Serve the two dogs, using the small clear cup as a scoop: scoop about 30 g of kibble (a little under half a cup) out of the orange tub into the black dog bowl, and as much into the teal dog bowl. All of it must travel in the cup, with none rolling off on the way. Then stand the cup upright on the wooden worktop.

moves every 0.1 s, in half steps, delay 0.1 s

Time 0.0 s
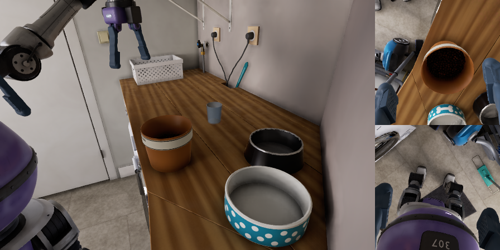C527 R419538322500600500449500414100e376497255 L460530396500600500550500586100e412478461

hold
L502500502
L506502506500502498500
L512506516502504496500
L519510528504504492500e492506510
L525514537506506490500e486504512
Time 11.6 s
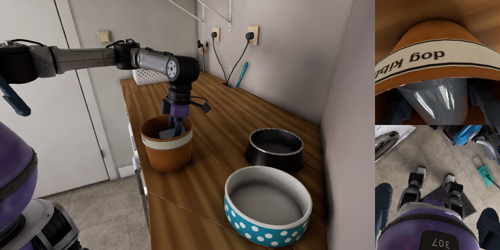C527 R419538322500600500449500414100e376497256 L482589388481598495527500404056e442533452

L500488500511500460500
L502490500509500460500
L502490502511500460500
L504492502513500460500
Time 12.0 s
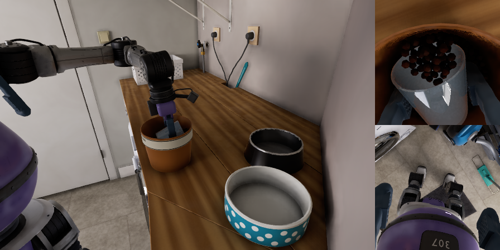C527 R419538322500600500449500414100e376497256 L482586388512599503527500404056e438531457

L504490500511500458500
L498476498509500462500
L494462498509500468500
L496452500509500472500
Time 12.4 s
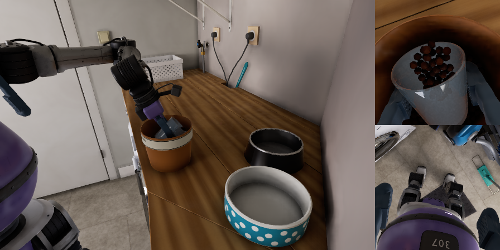C527 R419538322500600500449500414100e376497256 L483584388539592510527499404056e437531459

L498448500507500472500e502490498
L500442500509500468500e506486494
L500438500509500466500
L500438500509500468500
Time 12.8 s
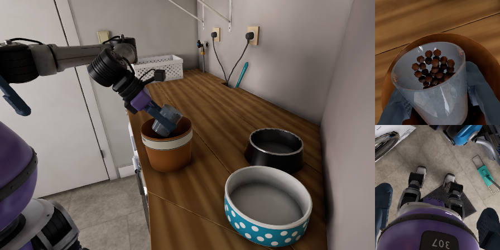C527 R419538322500600500449500414100e376497255 L482571388562577516527499404056e438529458

L500444500509500472500
L502466500506500482500
hold
hold
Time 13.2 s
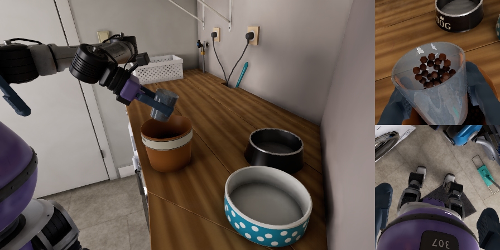C527 R419538322500600500449500414100e376497256 L482560388575563520526500403056e439528457

hold
hold
hold
hold
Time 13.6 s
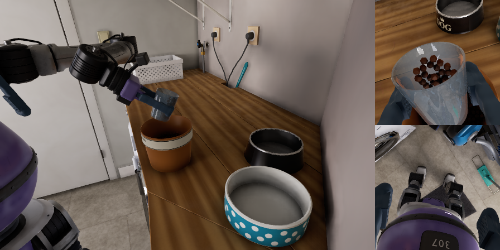C527 R419538322500600500449500414100e376497255 L482560388576562520526500403056e439528457

hold
hold
hold
hold
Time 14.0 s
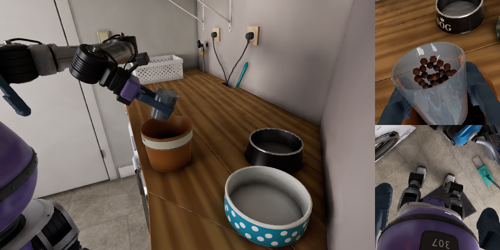C527 R419538322500600500449500414100e376497255 L482560388576562520526500403056e439528457

L494506500495498524500
L488512498487500548500
L486514494483500556500
L486514494483500556500
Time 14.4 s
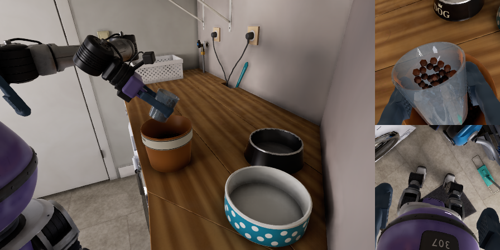C527 R419538322500600500449500414100e376497256 L481561387564575518527500404056e438527457

L486512496485500556500
L484512496485500556500
L482516494485500556500
L480518495485500558500
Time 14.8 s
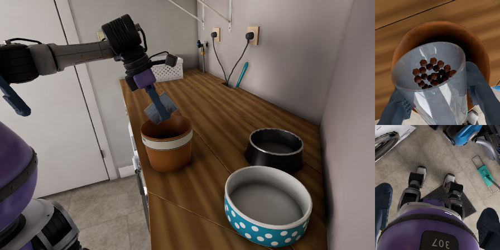C527 R419538322500600500449500414100e376497255 L478564386526596507527500404056e438526457

L482522496483500558500
L486524496483500556500
L488526498485500554500
L490528498487500552500
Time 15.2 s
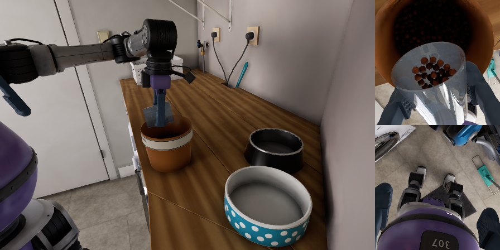C527 R419538322500600500449500414100e376497255 L474569385482598495527500404056e441528454

L494532498487500548500e517514474
L498536498489500542500
L500536500491500532500
L500534500495500522500
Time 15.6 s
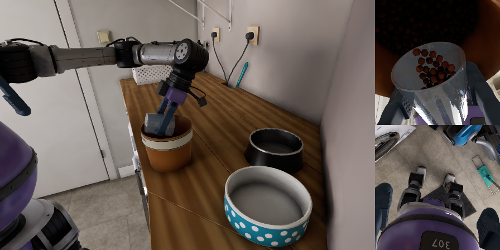C527 R419538322500600500449500414100e376497255 L473575385450586486527500404056e444532448

L502532500498500506500
L502534502502500492500
L504532502506500482500
L508528502505500478500
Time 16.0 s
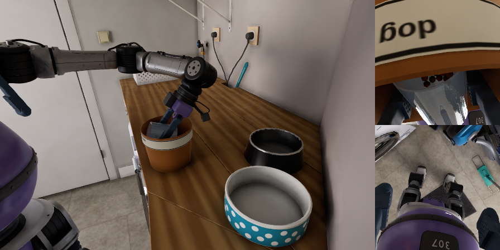C527 R419538322500600500449500414100e376497255 L473583385441579484527500404056e445535447

L514522504505500480500
L516516506506500482500
L518510504504500486500
L518506506502500490500
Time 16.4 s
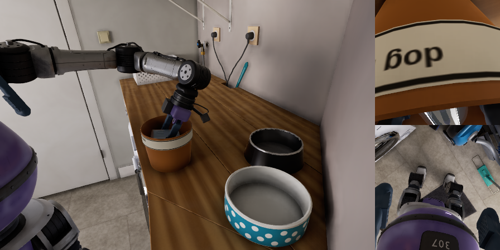C527 R419538322500600500449500414100e376497255 L476588386454588488527501404056e444535449

L520504505502500492500
L522502505502500490500
L520500503504500486500
L516496504506500484500
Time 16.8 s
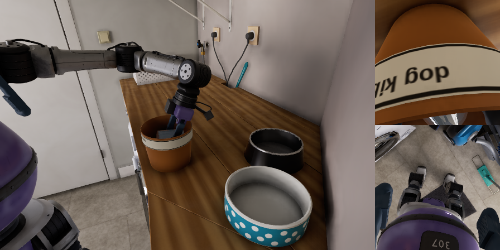C527 R419538322500600500449500414100e376497255 L479589387459591489527500404056e444535448

L508494502505500480500
L504492502505500474500
L500488502507500468500
L500486500509500466500
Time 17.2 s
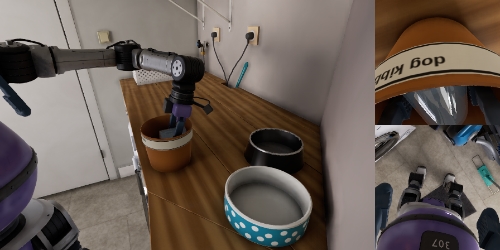C527 R419538322500600500449500414100e376497255 L482588388476597493527500404056e442533451

L500486498511500464500
L500488500511500462500
L500490500511500460500
L502490502511500460500
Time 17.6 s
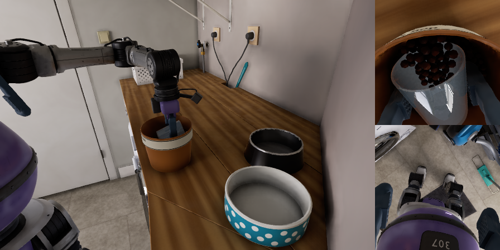C527 R419538322500600500449500414100e376497255 L482585388504600501527500404056e439531456

L504492502511500458500
L504490502511500458500
L500482500509500462500e496492506
L494472498509500468500
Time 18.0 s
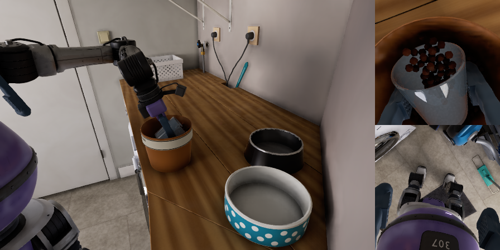C527 R419538322500600500449500414100e376497255 L483583388536593510527500404056e437531458

L494458498509500472500
L496448498507500472500
L500442500509500468500
L502438500509500466500
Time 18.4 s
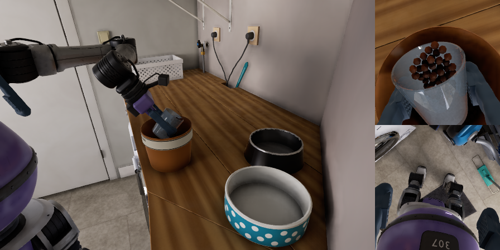C527 R419538322500600500449500414100e376497255 L482576388554583515526500404056e437529458

L502438500509500468500
L500444500509498472500
L500466500506498482500
hold
